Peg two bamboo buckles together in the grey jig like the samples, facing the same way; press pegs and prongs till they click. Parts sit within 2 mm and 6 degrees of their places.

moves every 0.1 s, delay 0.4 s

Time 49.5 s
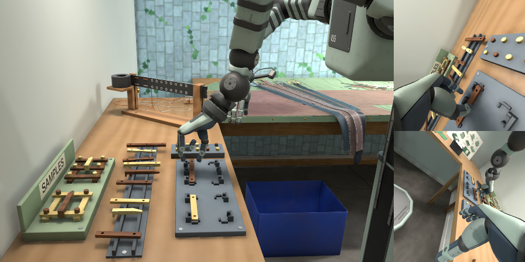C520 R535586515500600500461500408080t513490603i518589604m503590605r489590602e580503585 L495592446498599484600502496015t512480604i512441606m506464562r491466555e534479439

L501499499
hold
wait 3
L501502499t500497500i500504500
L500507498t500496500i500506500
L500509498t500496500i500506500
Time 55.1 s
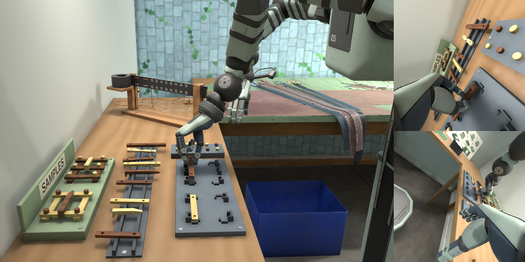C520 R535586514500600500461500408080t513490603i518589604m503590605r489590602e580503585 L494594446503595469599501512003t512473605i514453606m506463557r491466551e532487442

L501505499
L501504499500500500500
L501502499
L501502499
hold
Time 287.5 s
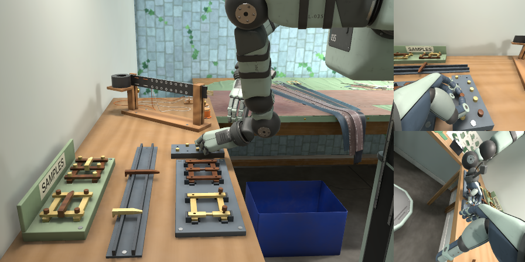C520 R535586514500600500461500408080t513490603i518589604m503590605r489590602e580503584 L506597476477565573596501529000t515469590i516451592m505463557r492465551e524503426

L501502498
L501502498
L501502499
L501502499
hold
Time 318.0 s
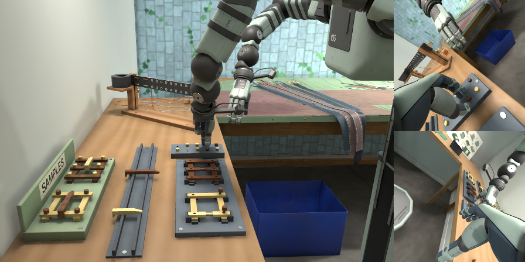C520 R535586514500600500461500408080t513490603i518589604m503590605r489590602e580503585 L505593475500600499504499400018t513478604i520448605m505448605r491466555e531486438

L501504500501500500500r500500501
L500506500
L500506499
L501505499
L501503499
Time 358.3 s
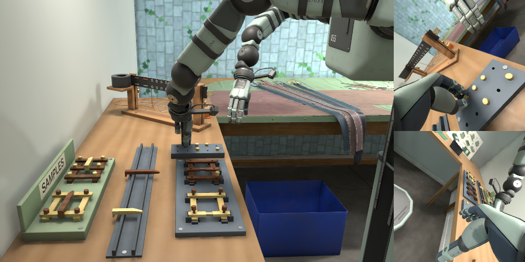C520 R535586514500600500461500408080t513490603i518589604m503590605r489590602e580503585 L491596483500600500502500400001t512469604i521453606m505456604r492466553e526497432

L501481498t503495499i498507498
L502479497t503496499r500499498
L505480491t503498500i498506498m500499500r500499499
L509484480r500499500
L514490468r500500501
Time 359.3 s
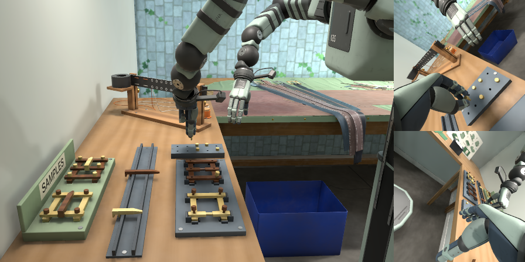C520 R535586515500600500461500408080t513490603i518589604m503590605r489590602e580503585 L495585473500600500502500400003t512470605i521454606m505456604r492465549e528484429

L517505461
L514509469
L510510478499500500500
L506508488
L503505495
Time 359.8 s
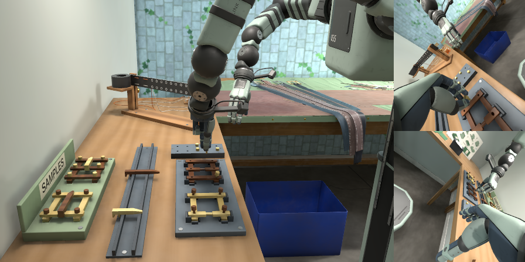C520 R535586514500600500461500408080t513490603i518589604m503590605r489590602e580503585 L505586450499600500503500400003t512470604i521454606m505455604r492465551e528477419

L502502498
hold
L501499499
hold
hold
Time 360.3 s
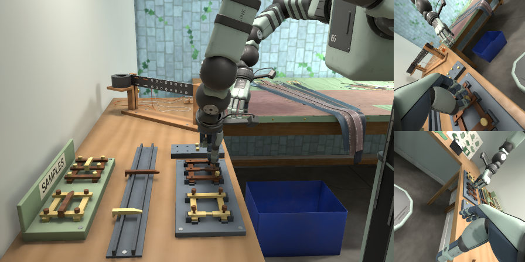C520 R535586514500600500461500408080t513490603i518589604m503590605r489590602e580503585 L508590442499600500503500400003t512470604i521454606m505455604r492465551e526479415

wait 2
Lt501496499
L501501500
hold
L501501500
L500502500
L501502499
L501502499
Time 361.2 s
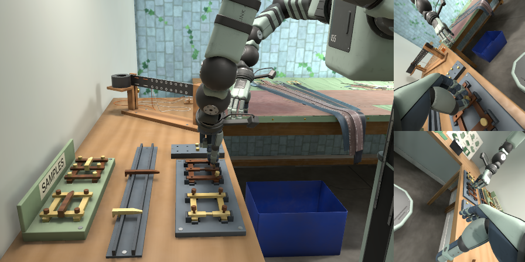C520 R535586514500600500461500408080t513490603i518589604m503590605r489590602e580503585 L508590442499600500503500400003t512470604i521454606m505455604r492465551e526480415

hold
L501501498
hold
hold
L501500499
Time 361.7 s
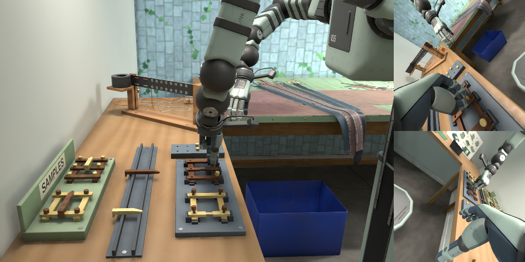C520 R535586514500600500461500408080t513490603i518589604m503590605r489590602e580503585 L508591442499600500503500400002t511470604i521454606m505455604r492465551e526481415

hold
hold
Lt502494499i498505499m500501500
Lr500500499
L502501498t502494498i498506498r500500498
L502501497t502492497i498507497m500502499
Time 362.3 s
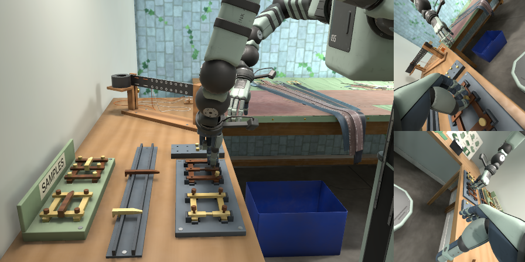C520 R535586514500600500461500408080t513490603i518589604m503590605r489590602e580503585 L508592442499600500503500400002t511470604i521454606m505455604r492465551e525481414

L501501497t502491497i498508497r500499498
Lt502490497i498509497m500503499
Lt503489497
Lt503488496i498510496m500503499r500500499
Lt503487495i497511496m500503498
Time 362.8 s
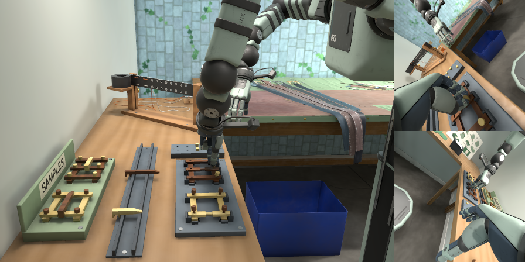C520 R535586515500600500461500408080t513490603i518589604m503590605r489590602e580503585 L508592442499600500503500400001t511468604i520453606m505457604r492465549e525481414

hold
L501501499t504487495i497511496m499504498
Lt504487495
L501502499
L501503499
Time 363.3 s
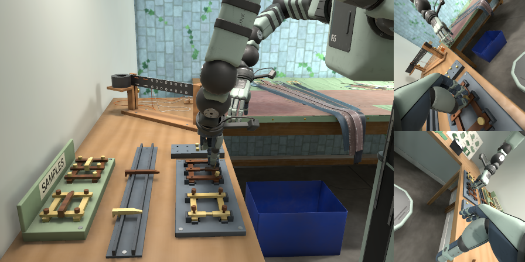C520 R535586514500600500461500408080t513490603i518589604m503590605r489590602e580503585 L508592441500600500503500400000t510466603i521453606m505458603r492464547e525481414

L501503498
L500504498
hold
L500502498
hold
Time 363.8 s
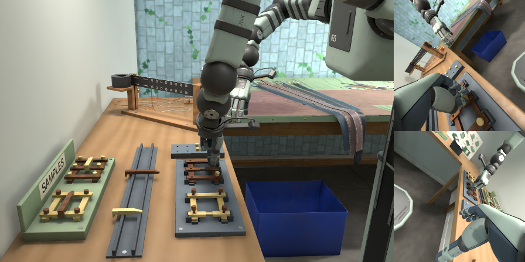C520 R535586514500600500461500408080t513490603i518589604m503590605r489590602e580503585 L509592442500600500503500400000t510464603i522453606m504459603r492464547e525481414

L501502498
hold
hold
Lt503491497i497510497m500503499
L500501498t501497499i499504499m500501500
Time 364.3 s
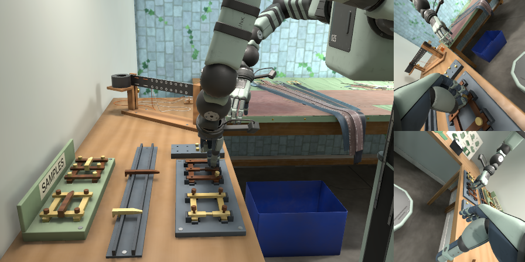C520 R535586515500600500461500408080t513490603i518589604m503590605r489590602e580503585 L509593441500600500503500400000t511464603i522453606m504459603r492464547e525482414

Lt500501500i500499500m500499500
hold
Lt500501500i499499500m500499500
Lm500499500
Lt499503500i499498499m500497500
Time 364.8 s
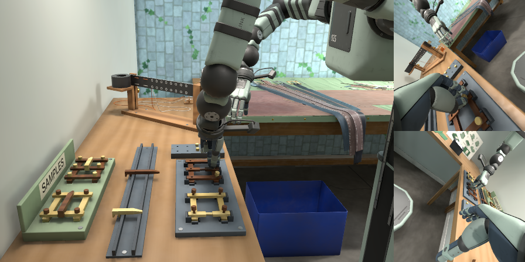C520 R535586514500600500461500408080t513490603i518589604m503590605r489590602e580503585 L509593441499600500503500400000t511465603i522453607m504459604r492464547e525482414

Lt500506500i500492499m500491500r500501502
Lt501507501i499492498m500488501r500501504
Li498495498m501488502r500501504
Li499501499m501496501r500501505
L502496499t501502501m501500501r500501504
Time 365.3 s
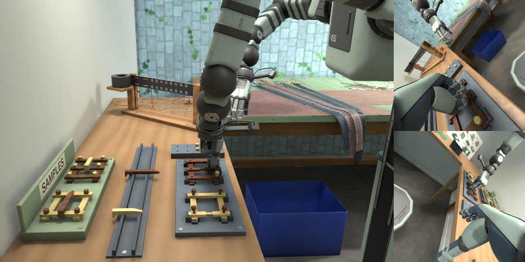C520 R535586514500600500461500408080t513490603i518589604m503590605r489590602e580503585 L508594441499600499503499400002t511468603i522449607m504457603r492464547e525483414

L501491500i500503501r500500503
L500488502r500500502
L499488507
L495491518
L491494529
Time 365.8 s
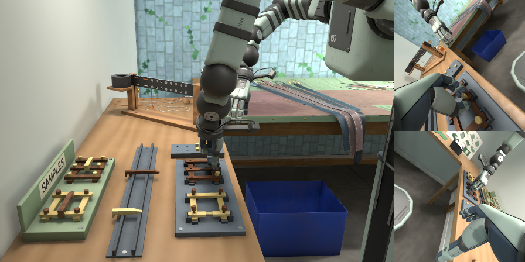C520 R535586514500600500461500408080t513490603i518589604m503590605r489590602e580503585 L509593441499600499503500400016t512474604i520445605m505446605r492466554e525482414

L488497538
L487499542501499500500
L488501542
L489504540
L490507533
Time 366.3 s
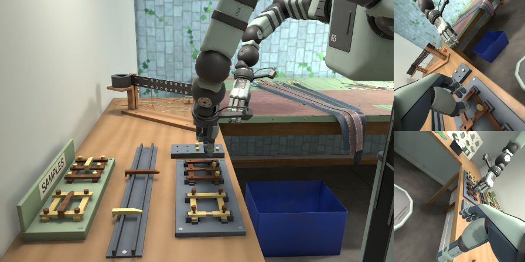C520 R535586514500600500461500408080t513490603i518589604m503590605r489590602e580503585 L505588451500600499503499400016t513475605i520447606m506446605r492466555e527478418

L493509525
L496508515
L498506506
L500503501
hold
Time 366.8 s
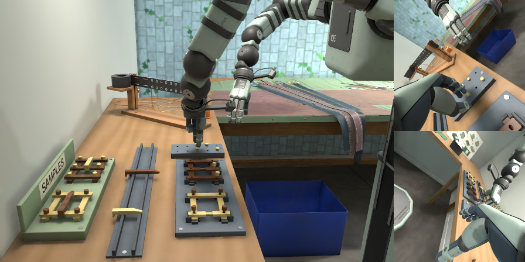C520 R535586515500600500461500408080t513490603i518589604m503590605r489590602e580503585 L499591471500600500504500400016t513475605i520447606m506446605r492466555e527484428

hold
hold
hold
hold
hold
L502501499
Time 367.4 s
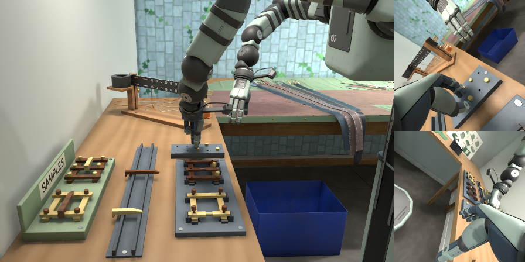C520 R535586514500600500461500408080t513490603i518589604m503590605r489590602e580503585 L498593475500600500504500400016t513475605i520447606m506446605r492466555e527488430

L502504499499500500500
L502507500
L502508500
L501507499
hold
L501502498
hold
Lt499500500
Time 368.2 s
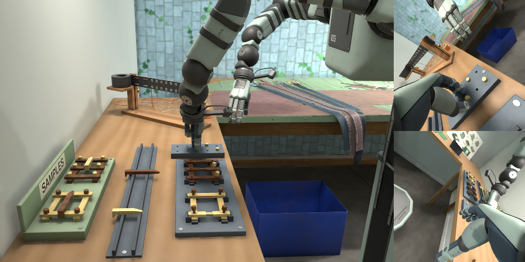C520 R535586515500600500461500408080t513490603i518589604m503590605r489590602e580503585 L499596475500600499504499400016t513475605i520447606m506446605r492466555e527490431

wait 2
L501501499500501500500t499497500i500504500m500503500
L501501499500502500500t499495500i500506500m500505500
L501500499500502500500t500494500i500506500m500505500
Lt500494500i500507500m500505500
Lt500494500i500507500m500505500
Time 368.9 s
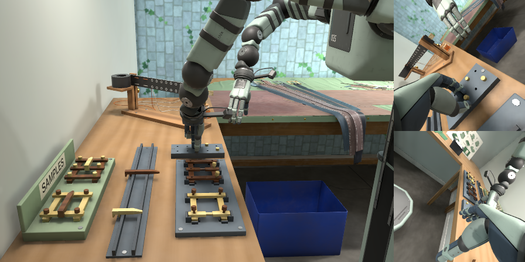C520 R535586514500600500461500408080t513490603i518589604m503590605r489590602e580503585 L498596475500600499504499400015t513475605i520447606m506446605r492466555e527491431

Lt500500499i499502499m500505500
L502501498t501497499i499504499m500501500
Lt502492498i498507498m500501499r500500499
Lt502489497i498508497m499501498r500500497
hold
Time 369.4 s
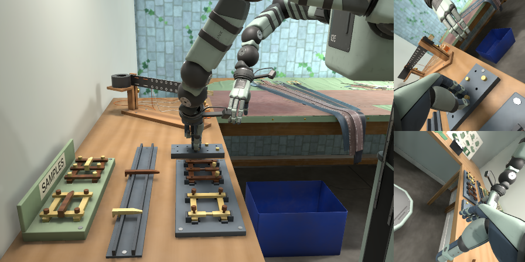C520 R535586514500600500461500408080t513490603i518589604m503590605r489590602e580503585 L498596475499600499502499400003t512469605i521453607m506454605r492466555e527491431

Li498508497m500501499
Lr500500498
L501499498t503492498r500500498
L501498498
L501494499t503493498r500500498
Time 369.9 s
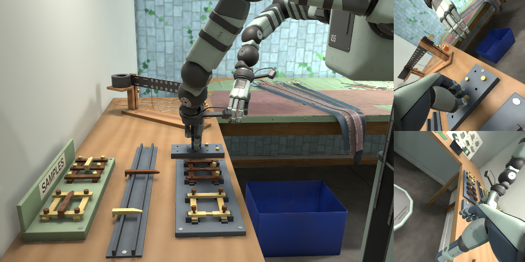C520 R535586514500600500461500408080t513490603i518589604m503590605r489590602e580503585 L498596475500600499502499400000t511467604i520452606m505457603r492466553e527491431

L501487499
L502482499
L502479498i498509497r500499499
L504481493
L507485486
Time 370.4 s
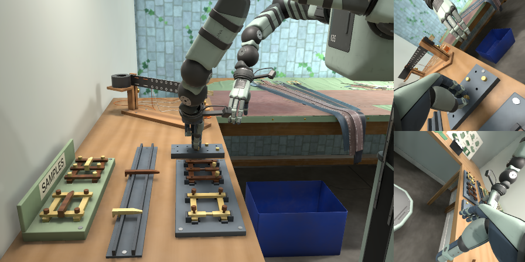C520 R535586514500600500461500408080t513490603i518589604m503590605r489590602e580503585 L498595475500600499502499400000t511467605i521452607m505457603r492466550e527490431

L510490478
L512495472t504492497r500499499
L514499469500499500500
L514503469
L513506472500499500500
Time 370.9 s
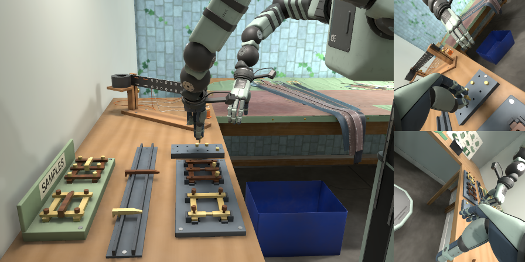C520 R535586515500600500461500408080t513490603i518589604m503590605r489590602e580503585 L500586471499600499502499400000t511467605i521453607m505457603r492465549e529481430

L510509479
L507509485
L505508491
L503505495t505493498
hold
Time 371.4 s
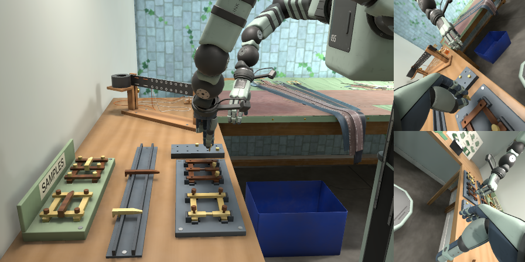C520 R535586514500600500461500408080t513490603i518589604m503590605r489590602e580503585 L506587456499600499504499400000t511467604i521453607m505457603r492464548e528477423

hold
hold
hold
hold
hold
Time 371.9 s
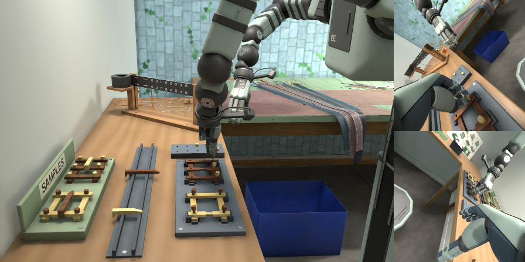C520 R535586515500600500461500408080t513490603i518589604m503590605r489590602e580503585 L508590453499600499503499400000t512468604i521453607m505457603r492464548e527479421

hold
L500500500t501491497
L500501501501500500500
L500502501
L500502500
hold
L501501499
L501502499
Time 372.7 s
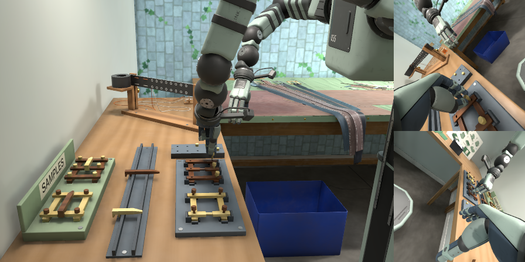C520 R535586514500600500461500408080t513490603i518589604m503590605r489590602e580503585 L508590453500600500503500400000t510467604i521453607m505457603r492464548e527480421

L501502498
hold
hold
hold
hold
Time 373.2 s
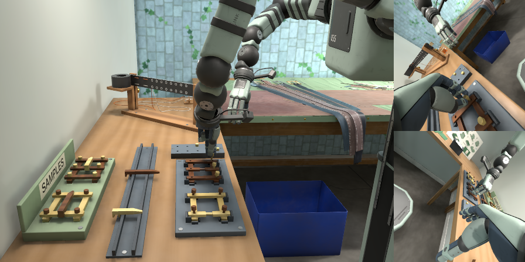C520 R535586514500600500461500408080t513490603i518589604m503590605r489590602e580503585 L507591454500600500503500400000t510467604i521453606m505457603r492464548e526481421

hold
L501499499
L501498499
L501497499
L501496499
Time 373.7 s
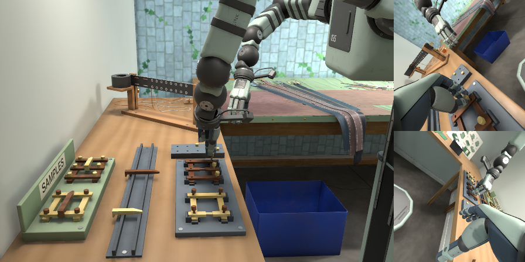C520 R535586514500600500461500408080t513490603i518589604m503590605r489590602e580503585 L507591453500600500503500400000t510467604i521453606m505457603r492464548e526481421

L501496499
L501497499
hold
hold
hold
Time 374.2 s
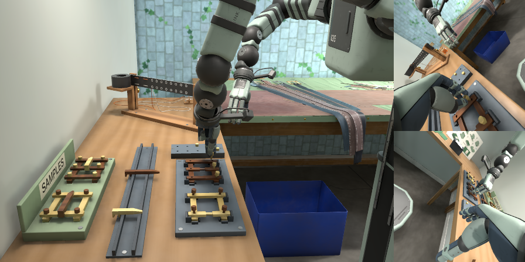C520 R535586514500600500461500408080t513490603i518589604m503590605r489590602e580503585 L507590453500600500503500400000t510467604i521453606m505457603r492464548e527480421

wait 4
L502500499502500499500
L502501499504500497500
L502502498505500497500
L501502498503500498500
L501502498
L501502499
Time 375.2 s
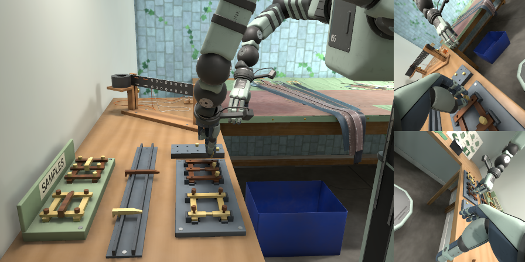C520 R535586515500600500461500408080t513490603i518589604m503590605r489590602e580503585 L507590454500600501503501400000t510467604i521453606m505457603r492464548e527480420

L502502499
hold
L501501498
hold
hold
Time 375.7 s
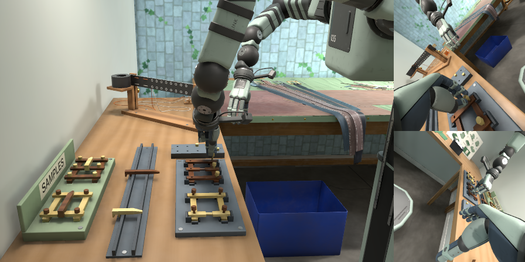C520 R535586514500600500461500408080t513490603i518589604m503590605r489590602e580503585 L508591453504600505503505400000t510467604i521453606m505457603r492464548e525483418

hold
Lt504489497i497510497m500502500
Lt504485495i497512496m499504499
L501500498t504484494m499504498
L501501497m500504498r500500499
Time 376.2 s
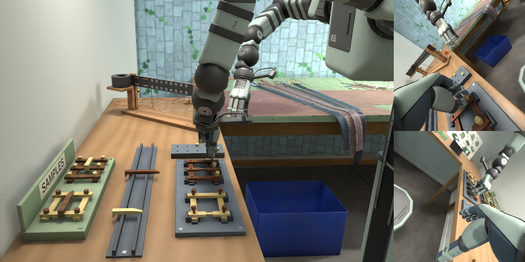C520 R535586514500600500461500408080t513490603i518589604m503590605r489590602e580503585 L508592453504600505503505400000t510467604i521453606m505457603r492464548e525483417

Lm500504498
L501501498
hold
hold
hold
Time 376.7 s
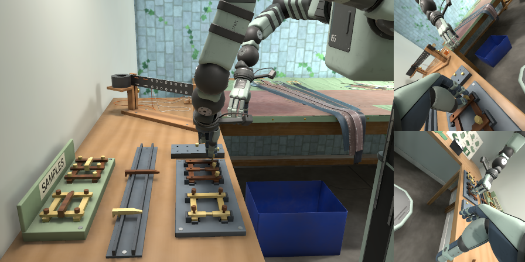C520 R535586514500600500461500408080t513490603i518589604m503590605r489590602e580503585 L508592453504600505503505400000t509465604i522454607m505457604r492464548e525483417

L501501499
L501502499i496512495
L501503499
L501504499
L501504498
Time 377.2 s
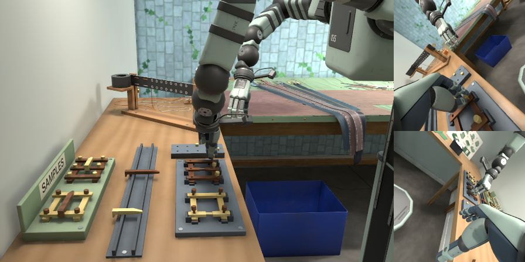C520 R535586514500600500461500408080t513490603i518589604m503590605r489590602e580503585 L508592452504600505503505400000t509465604i522454607m505457604r492464547e525484417

L500503498
hold
L501502498
hold
hold
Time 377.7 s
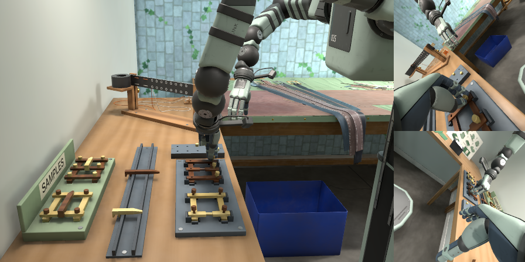C520 R535586514500600500461500408080t513490603i518589604m503590605r489590602e580503585 L508593452504600505503505400000t508465603i522455606m505457604r492464547e525485417

hold
Lt505488496i496508497m500504498
Lt502495499i498503499m500502499
Lt500501500i501500500m500499500
Li501500500
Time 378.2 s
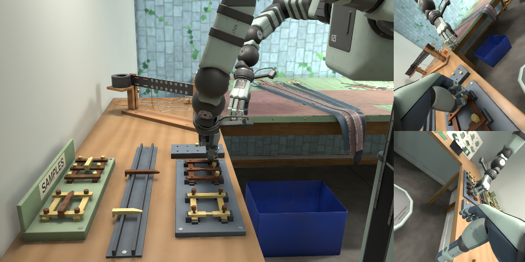C520 R535586514500600500461500408080t513490603i518589604m503590605r489590602e580503585 L508593452503600505503505400000t508465603i522455606m505457604r492464547e525485417

Lt500501500m500499500
Li499499500m500499500
L501499499t500502500i499498499m500497500
Lt501507499i500491499m500493500r500501502
Lt503509500i499490498m500492501r500501504
